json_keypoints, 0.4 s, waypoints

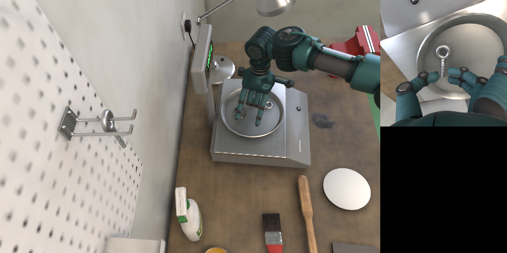R 554 -367 137, 0 0 -100, 35 94 0, 16, tips 0 -18 128, 35 103 129, 12 16 130, -12 16 130, -35 103 129. Camera 609 268 985, 17 -52 -84, -99 -9 -14
{"arm": {"points": [553.5, -367.2, 256.8, 547.6, -383.8, 136.7, 560.1, -350.0, 136.8], "thumb": [0.0, -18.3, 128.1], "index": [34.5, 102.6, 128.9], "middle": [11.5, 15.6, 130.4], "ring": [-11.5, 16.1, 130.3], "little": [-34.5, 102.7, 129.2]}}

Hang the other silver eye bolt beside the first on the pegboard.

{"arm": {"points": [553.5, -365.2, 237.4, 547.5, -381.5, 117.3, 560.1, -348.4, 117.4], "thumb": [0.0, -18.5, 128.0], "index": [34.5, 102.6, 128.8], "middle": [11.5, 15.8, 130.1], "ring": [-11.5, 16.3, 130.3], "little": [-34.5, 102.4, 128.6]}}
